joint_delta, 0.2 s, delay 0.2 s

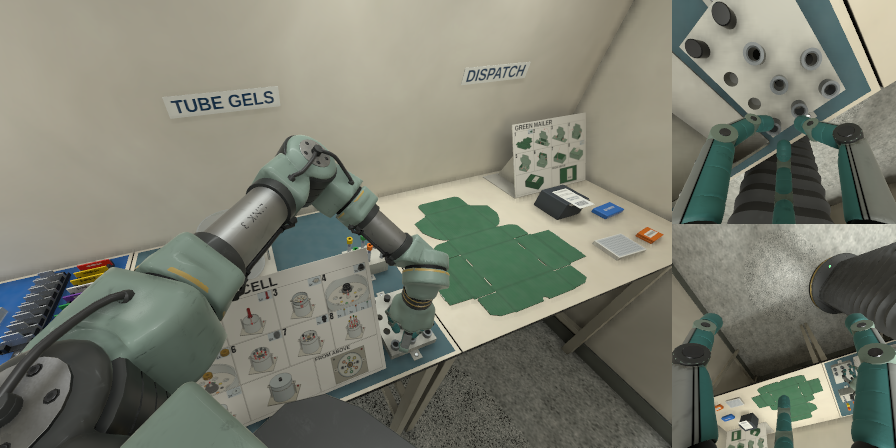R joints 6 115 19 106 -106 133 65, 309 -461 1345, 0 0 -100, 0 100 0, 142, tips 0 -82 147, 71 41 147, -71 41 147. L joints 92 18 -126 99 -112 64 19, 462 89 922, 1 0 -100, 70 -71 0, 27, tips 0 22 146, 19 -11 147, -19 -11 147. Torso joints 503. Base. Head 33 40. Camera 97 44 1547, 64 41 -65, 54 -84 0

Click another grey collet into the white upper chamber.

L480515486523461485534500t500500500i501500500m500500500
